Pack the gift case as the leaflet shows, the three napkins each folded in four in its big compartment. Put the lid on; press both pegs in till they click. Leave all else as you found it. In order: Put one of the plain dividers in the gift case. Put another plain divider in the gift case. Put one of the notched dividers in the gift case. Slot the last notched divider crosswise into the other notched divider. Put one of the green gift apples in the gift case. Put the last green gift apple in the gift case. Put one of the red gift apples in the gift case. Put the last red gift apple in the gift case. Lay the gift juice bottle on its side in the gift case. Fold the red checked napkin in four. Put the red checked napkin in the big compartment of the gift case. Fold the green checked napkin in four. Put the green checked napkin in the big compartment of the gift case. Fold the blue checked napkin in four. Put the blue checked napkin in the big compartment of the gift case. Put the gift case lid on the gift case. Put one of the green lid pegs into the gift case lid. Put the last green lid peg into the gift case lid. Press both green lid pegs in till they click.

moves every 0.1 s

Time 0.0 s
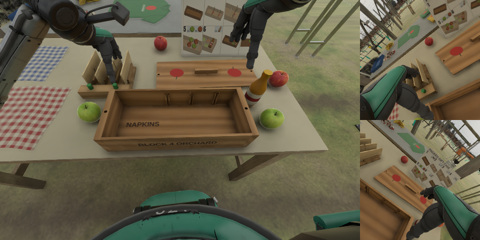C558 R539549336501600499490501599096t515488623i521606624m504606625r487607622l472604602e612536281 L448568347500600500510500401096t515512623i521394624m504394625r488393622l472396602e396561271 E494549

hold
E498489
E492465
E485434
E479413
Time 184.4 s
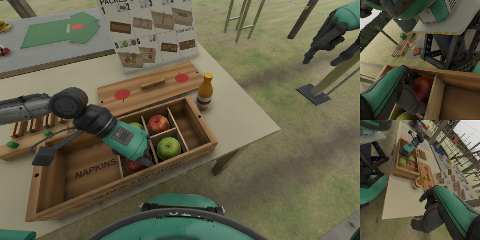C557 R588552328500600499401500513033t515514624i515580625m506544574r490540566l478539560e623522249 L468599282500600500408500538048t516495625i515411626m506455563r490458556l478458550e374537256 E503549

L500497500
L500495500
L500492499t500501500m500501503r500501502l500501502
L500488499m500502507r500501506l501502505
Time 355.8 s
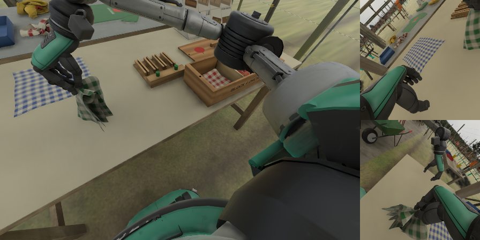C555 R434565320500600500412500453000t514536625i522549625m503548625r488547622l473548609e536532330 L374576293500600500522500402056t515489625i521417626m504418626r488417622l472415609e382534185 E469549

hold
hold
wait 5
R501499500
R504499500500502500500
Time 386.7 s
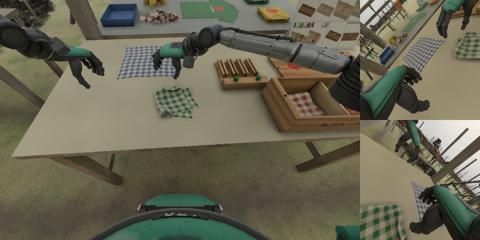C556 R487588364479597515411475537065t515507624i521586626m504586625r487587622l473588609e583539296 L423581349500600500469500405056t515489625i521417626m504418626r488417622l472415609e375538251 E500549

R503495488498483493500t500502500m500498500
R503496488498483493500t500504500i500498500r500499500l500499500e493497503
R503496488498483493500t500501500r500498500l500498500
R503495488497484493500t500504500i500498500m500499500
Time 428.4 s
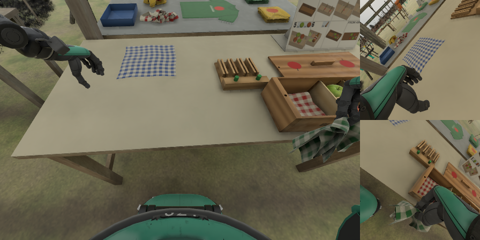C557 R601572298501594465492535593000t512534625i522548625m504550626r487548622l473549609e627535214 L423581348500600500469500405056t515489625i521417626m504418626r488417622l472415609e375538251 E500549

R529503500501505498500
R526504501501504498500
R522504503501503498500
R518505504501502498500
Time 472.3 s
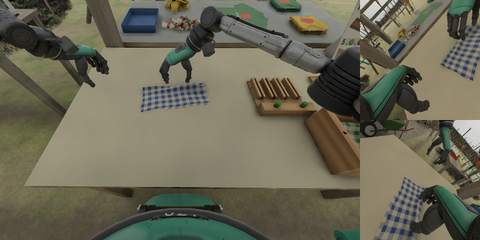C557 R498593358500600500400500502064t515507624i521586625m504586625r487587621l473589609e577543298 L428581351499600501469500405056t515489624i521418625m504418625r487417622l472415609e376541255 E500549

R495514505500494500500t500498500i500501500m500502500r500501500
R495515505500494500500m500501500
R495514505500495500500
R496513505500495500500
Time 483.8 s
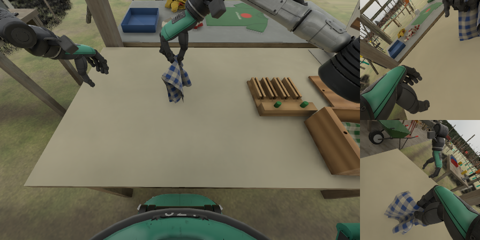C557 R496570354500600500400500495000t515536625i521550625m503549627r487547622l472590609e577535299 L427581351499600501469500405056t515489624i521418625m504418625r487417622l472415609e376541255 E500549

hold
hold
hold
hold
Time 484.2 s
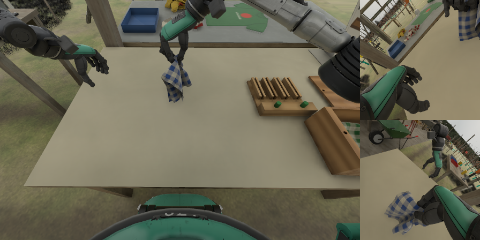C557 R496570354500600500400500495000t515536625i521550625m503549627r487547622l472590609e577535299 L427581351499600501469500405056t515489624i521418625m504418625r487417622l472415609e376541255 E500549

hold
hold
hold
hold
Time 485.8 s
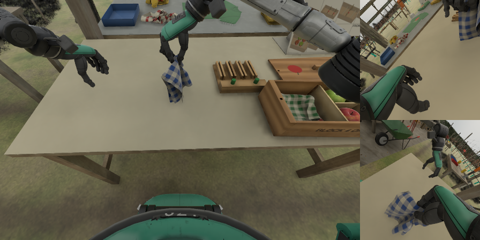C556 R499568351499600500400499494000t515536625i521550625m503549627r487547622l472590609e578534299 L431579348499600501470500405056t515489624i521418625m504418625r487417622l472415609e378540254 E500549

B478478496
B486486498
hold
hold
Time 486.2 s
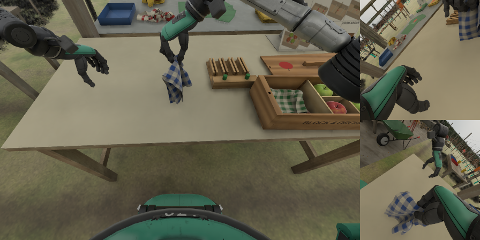C556 R496568353499600500400499494000t515536625i521550625m503549627r487547622l472590609e576533299 L427579349499600501470500405056t515489624i521418625m504418625r487417622l472415609e376539253 E500549

hold
hold
hold
hold
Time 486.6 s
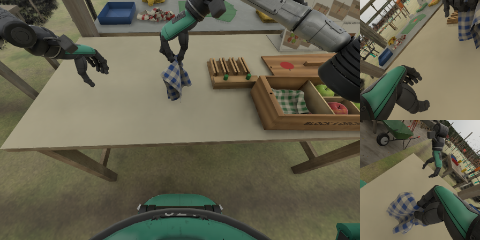C556 R494573355500600500400500494000t515536625i521550625m503549627r487547622l472590609e574538301 L425583351500600500470500405056t515489624i521418625m504418625r487417622l472415609e375544255 E500549

hold
hold
hold
hold
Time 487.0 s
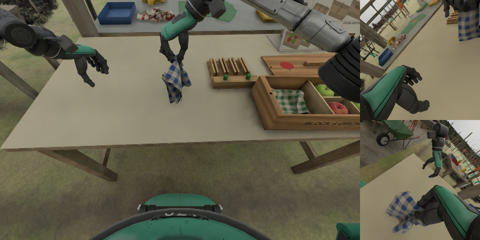C556 R494573355500600499400500494000t515536625i521550625m503549627r487547622l472590609e574538301 L425583351500600500470500405056t515489624i521418625m504418625r487417622l472415609e375544255 E500549

hold
hold
hold
hold
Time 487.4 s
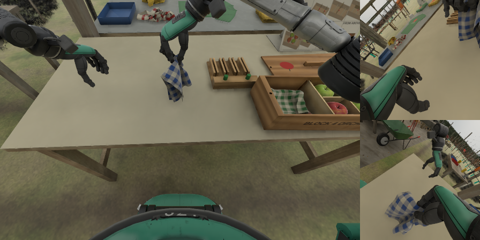C556 R494573355500600500400500494000t515536625i521550625m503549627r487547622l472590609e574538301 L425583351500600500470500405056t515489624i521418625m504418625r487417622l472415609e375544255 E500549

hold
hold
hold
hold
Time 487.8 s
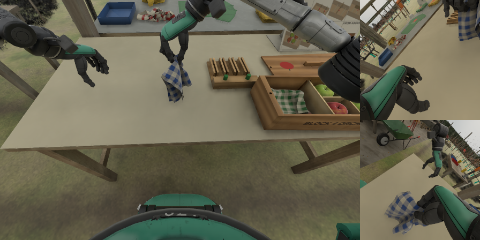C556 R494573355500600500400500494000t515536625i521550625m503549627r487547622l472590609e574538301 L425583351500600500470500405056t515489624i521418625m504418625r487417622l472415609e375544255 E500549

hold
hold
hold
hold
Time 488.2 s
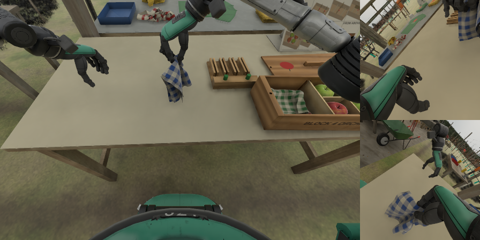C556 R494573355500600500400500494000t515536625i521550625m503549627r487547622l472590609e574538301 L425583351500600500470500405056t515489624i521418625m504418625r487417622l472415609e375544255 E500549

hold
hold
hold
hold
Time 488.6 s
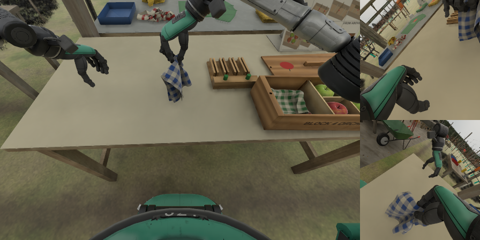C556 R494573355500600500400500494000t515536625i521550625m503549627r487547622l472590609e574538301 L425583351500600500470500405056t515489624i521418625m504418625r487417622l472415609e375544255 E500549

hold
hold
hold
hold
hold
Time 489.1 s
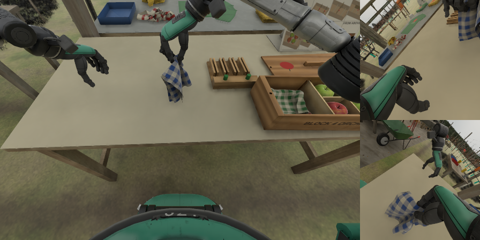C556 R494573355500600500400500494000t515536625i521550625m503549627r487547622l472590609e574538301 L425583351500600500470500405056t515489624i521418625m504418625r487417622l472415609e375544255 E500549

R501499499500502500500
R502499498500505500500
R504498497500509500500
R505498496500512500500
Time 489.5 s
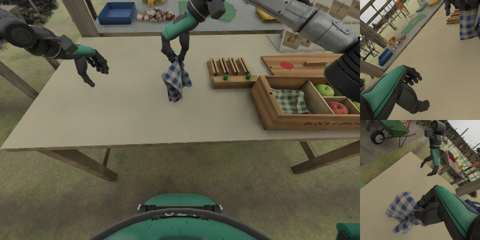C556 R495572354500600499400500502000t515536625i521550625m503549627r487547622l472590609e577538300 L425583351500600500470500405056t515489624i521418625m504418625r487417622l472415609e375544255 E500549

R507497495500516500500
R508497494500518500500
R508496494500519500500
R508497494500520500500
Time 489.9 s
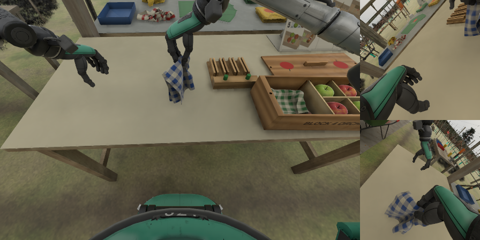C556 R498571352500600500404500527000t515536625i521550625m503549627r487547622l472590609e585537297 L425583351500600500470500405056t515489624i521418625m504418625r487417622l472415609e375544255 E500549

R508497494500520500500e518491491
R508497495500520500500e518490490
R508496495500520500500
R508496494500520500500
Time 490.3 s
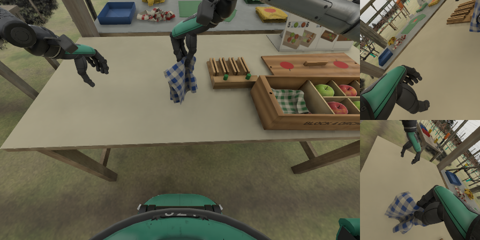C556 R501570350500600500415500553000t514536625i521550625m503549627r487547622l472590609e591533294 L425583351500600500470500405056t515489624i521418625m504418625r487417622l472415609e375544255 E500549

R508497494500520500500
R509497494500519500500
R510497494500519500500
R510498494500520500500
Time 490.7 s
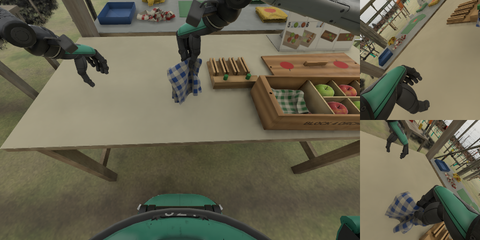C556 R505569348500600500432500573000t514536625i521550625m503549627r487547622l472590609e595531291 L425583351500600500470500405056t515489624i521418625m504418625r487417622l472415609e375544255 E500549

R511498494500520501500
R511498493499520501500e509493493
R513498493499519501500
R513498493499519501500
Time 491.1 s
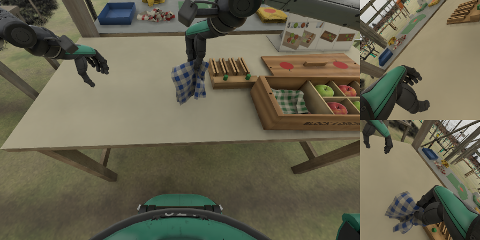C556 R509569345498600500454500589000t514536625i521550625m503549627r487547622l472590609e598529289 L425584351500600500470500405056t515489624i521418625m504418625r487417622l472415609e375544255 E500549

R513500493499519501500
R513499493499520501500
R513499493499520501500
R513499493499519502500
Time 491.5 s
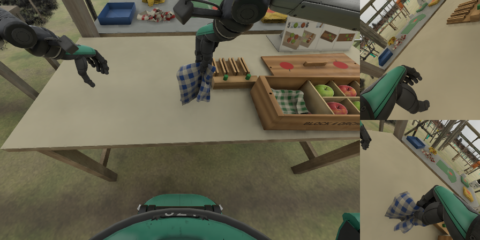C556 R515569342497600499480500598000t514536625i521550625m503549627r487547622l472590609e600528287 L425584351500600500470500405056t515489624i521418625m504418625r487417622l472415609e375544255 E500549

R513499493499519501500
R514499493499519501500
R513498493499519501500e500494499
R513499494499519501500
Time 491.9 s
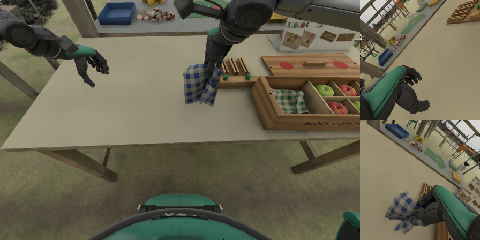C556 R520568340494600499507501600000t514536625i521550625m503549627r487547622l472590609e601527286 L425584351500600500470500405056t515489624i521418625m504418625r487417622l472415609e375544255 E500549

R514499494499519502500
R517500494499519502500
R520500495498518503500
R522501496497518503500
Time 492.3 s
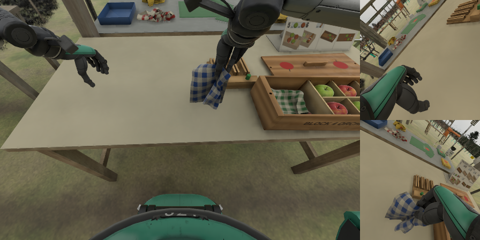C556 R527568338490600500532504595000t514536625i521550625m503549627r487547622l472590609e603527285 L425584351500600500470500405056t515489624i521418625m504418625r487417622l472415609e375544255 E500549

R524501496497517504500
R524500496497517504500
R525500496497517504500
R525501497497517504500e510499489
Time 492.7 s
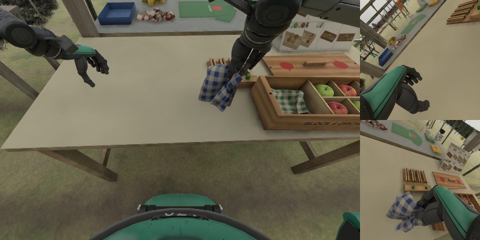C556 R536569336485599498553510584000t514536625i521550625m503549627r487547622l472590609e607528281 L425584351500600500470500405056t515489624i521418625m504418625r487417622l472415609e375544255 E500549

R525501497498517504500
R524501497498517504500
R524501497498515504500
R524502497497512504500
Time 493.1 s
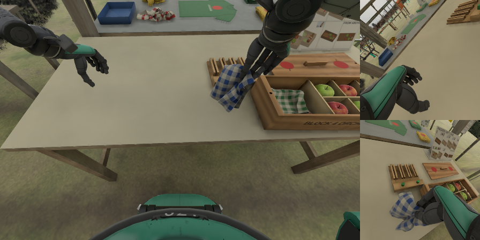C556 R546569335479598500570515570000t514536625i521550625m503549627r487547622l472590609e611528276 L425583351500600500470500405056t515489624i521418625m504418625r487417622l472415609e375544255 E500549

R523503498498509503500
R523503499499506503500
R522504500499504503500
R522504500499502503500
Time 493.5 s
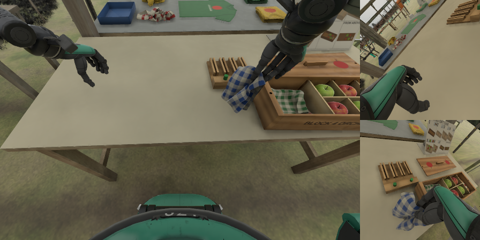C556 R555570335474597500574520564000t514536625i521550625m503549627r487547622l472590609e616530269 L425583351500600500470500405056t515489624i521418625m504418625r487417622l472415609e375544255 E500549

R522505500499502503500
R522505500500502503500
R522505500500502502500
R521505500500501502500
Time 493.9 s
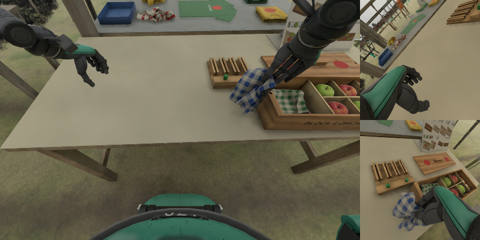C556 R563572335471596500575523562000t514536625i521550625m503549627r487547622l472590609e620532262 L425583351500600500470500405056t515489624i521418625m504418625r487417622l472415609e375544255 E500549

R519506500
R518507499
R517507500
R516507500
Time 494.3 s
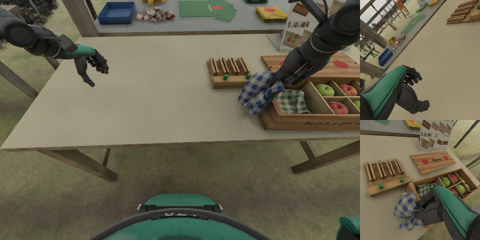C556 R570575335470595500575524562000t514536625i521550625m503549627r487547622l472590609e622533256 L425583351500600500470500405056t515489624i521418625m504418625r487417622l472415609e375544255 E500549

R516507500
R516507499500501500500
R516507499
R516507500
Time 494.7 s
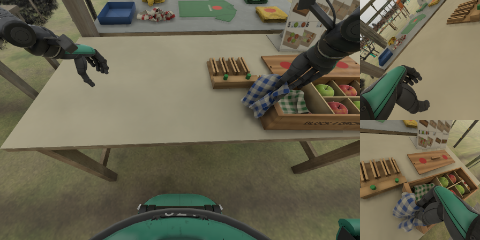C556 R577578335470595500575524561000t514536625i521550625m503549627r487547622l472590609e624533252 L425583351500600500470500405056t515489624i521418625m504418625r487417622l472415609e375544255 E500549

R516507500
R516506500
R515505500500500499500
R514505500
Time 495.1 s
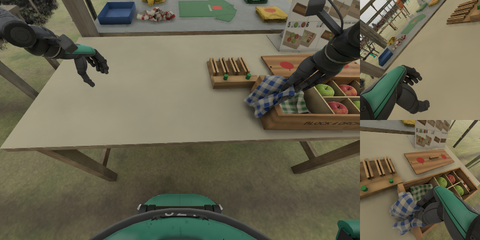C556 R583581335470595500575524561000t514536625i521550625m503549627r487547622l472590609e625534248 L425583351500600500470500405056t515489624i521418625m504418625r487417622l472415609e375544255 E500549

R513505500500500498500
R513505499500500498500
R513504500500500498500
R514504500500500498500
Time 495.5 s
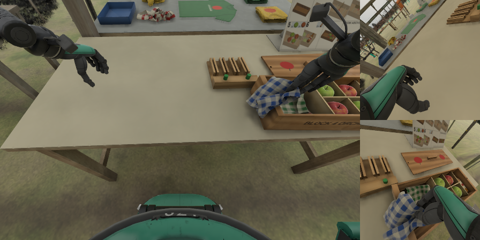C556 R588583335472596500576522561000t514536625i521550625m503549627r487547622l472590609e625534246 L425583351500600500470500405056t515489624i521418625m504418625r487417622l472415609e375544255 E500549

R513504500500500498500
R513504499500500498500
R512504500500500498500
R511504500500500498500
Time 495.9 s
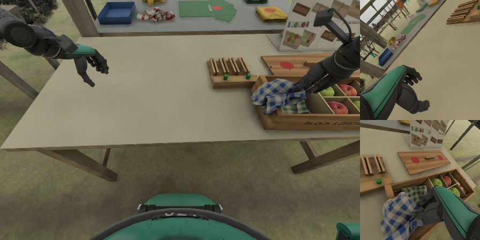C556 R593585335475597500576520561000t514536625i521550625m503549627r487547622l472590609e626534244 L425583351500600500470500405056t515489624i521418625m504418625r487417622l472415609e375544255 E500549

R507503500
R504501500
R502500500
hold
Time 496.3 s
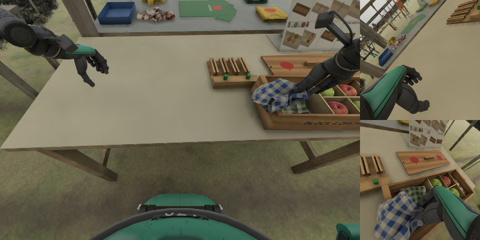C556 R595585335476597500576519561000t514536625i521550625m503549627r487547622l472590609e626534243 L425583351500600500470500405056t515489624i521418625m504418625r487417622l472415609e375544255 E500549

hold
hold
hold
hold
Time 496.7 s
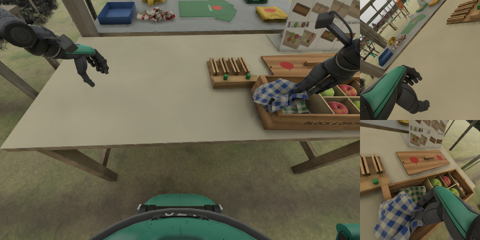C556 R595585335476597500577519561000t514536625i521550625m503549627r487547622l472590609e626534243 L425583351500600500470500405056t515489624i521418625m504418625r487417622l472415609e375544255 E500549

hold
hold
R501500500500501499500
R503500499500502498500
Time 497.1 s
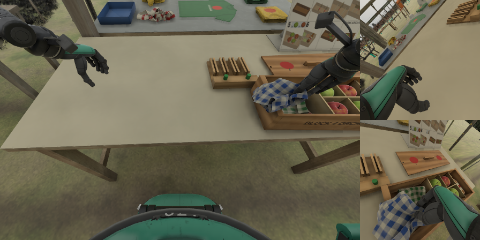C556 R595585335476597500577519561000t514536625i521550625m503549627r487547622l472590609e626534243 L425583351500600500470500405056t515489624i521418625m504418625r487417622l472415609e375544255 E500549

R504500499500503497500
R505500499500504497500
R505501499499504497500
R506501498499504497500
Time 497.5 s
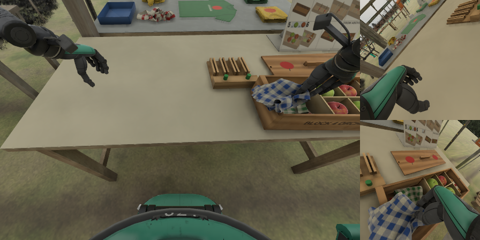C556 R597586335480598500581516557000t514536625i521550625m503549627r487547622l472590609e626534244 L425583351500600500470500405056t515489624i521418625m504418625r487417622l472415609e375544255 E500549

R506501499499504497500
R506501498500504497500
R505501499500504497500
R506501498499504497500
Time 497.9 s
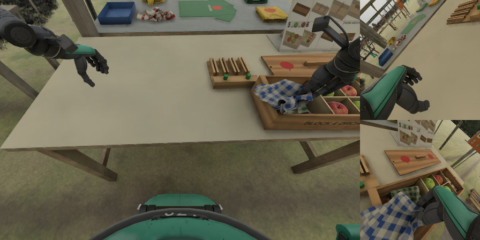C556 R600586334485599501584513552000t514536625i521550625m503549627r487547622l472590609e626535244 L425583351500600500470500405056t515489624i521418625m504418625r487417622l472415609e375544255 E500549

R506501499499504497500
R506501499499504497500
R505501499499504496500
R505501499499504496500
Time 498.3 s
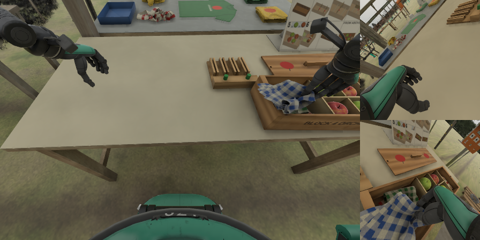C556 R602587334489599500588509547000t514536625i521550625m503549627r487547622l472590609e625535246 L425583351500600500470500405056t515489624i521418625m504418625r487417622l472415609e375544255 E500549

R505501499500504497500
R505501499500504497500
R505502499500503496500
R505502499500503496500
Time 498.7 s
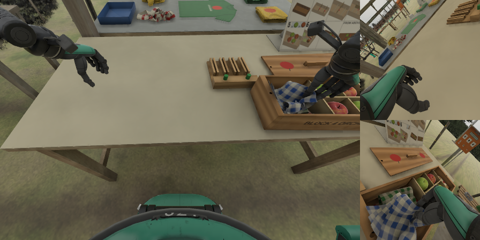C556 R605587333494600501590505543000t514536625i521550625m503549627r487547622l472590609e625535247 L425583351500600500470500405056t515489624i521418625m504418625r487417622l472415609e375544255 E500549

R505501499500503496500
R505501499500503496500
R505502499500503495500
R505502500500503496500
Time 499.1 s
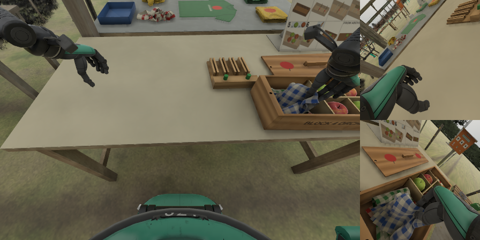C556 R607588333500600501592500539000t514536625i521550625m503549627r487547622l472590609e625536248 L425583351500600500470500405056t515489624i521418625m504418625r487417622l472415609e375544255 E500549

R505502500500503496500e499498505
R506502499500503496500e499496504
R506502499500502495500e499498503
R505502499500502495500
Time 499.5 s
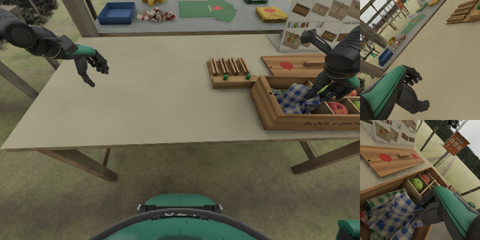C556 R609589333506600501593494536000t514536625i521550625m503549627r487547622l472590609e625535249 L425583351500600500470500405056t515489624i521418625m504418625r487417622l472415609e375544255 E500549

R505502499500503496500
R505502500500503496500
R505502500500502496500
R504502500500502495500
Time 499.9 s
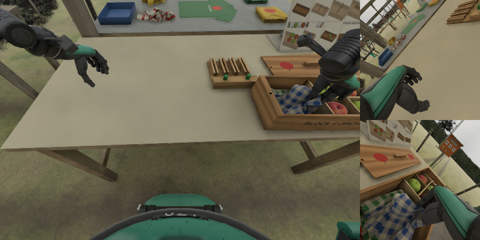C556 R612590333512599500594489533000t514536625i521550625m503549627r487547622l472590609e624536251 L425584351500600500470500405056t515489624i521418625m504418625r487417622l472415609e375544255 E500549

R504502499500502495500
R504503499500501496500
R504504500500501496500
R504504500500501496500
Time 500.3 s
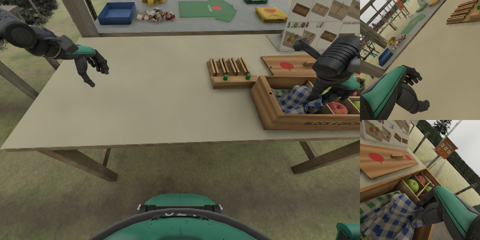C556 R613592333518598500594483531000t514536625i521550625m503549627r487547622l472590609e624536252 L425583351500600500470500405056t515489624i521418625m504418625r487417622l472415609e375544255 E500549

R504504500500500496500
R504504499500500496500
R504504500500500496500
R503505500500500496500
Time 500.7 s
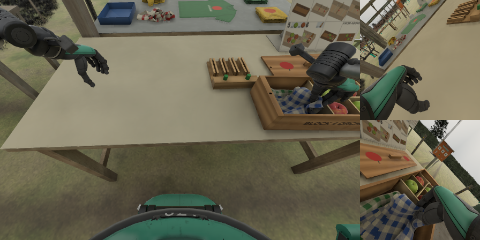C556 R615593333523597500593478531000t514536625i521550625m503549627r487547622l472590609e623537253 L425583351500600500470500405056t515489624i521418625m504418625r487417622l472415609e375544255 E500549

R503505500500500496500
R503505499500500496500
R502505500501500496500
R501506500501500497500
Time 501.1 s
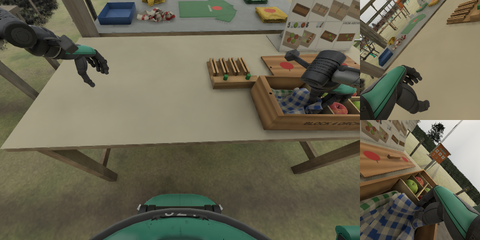C556 R616596333528596501591473531000t514536625i521550625m503549627r487547622l472590609e623538253 L425583351500600500470500405056t515489624i521418625m504418625r487417622l472415609e375544255 E500549

R501506500500500497500
R500505500
R500504500500500498500
R500503500
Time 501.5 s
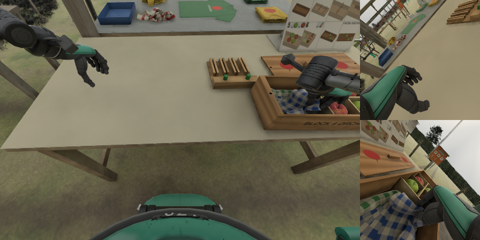C556 R617597333531595501590470531000t514536625i521550625m503549627r487547622l472590609e623538255 L425583351500600500470500405056t515489624i521418625m504418625r487417622l472415609e375544255 E500549

hold
hold
hold
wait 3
R499500500
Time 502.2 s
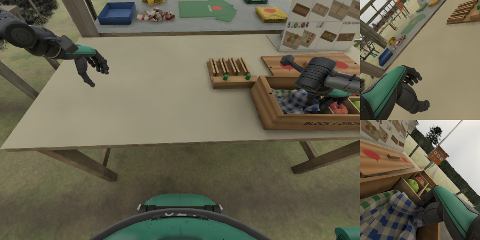C556 R617598333531595501590470531000t514536625i521550625m503549627r487547622l472590609e623538255 L425583351500600500470500405056t515489624i521418625m504418625r487417622l472415609e375544255 E500549

R499501500500500499500
R499502499500500498500
R498503499500500497500
R498504500500500497500
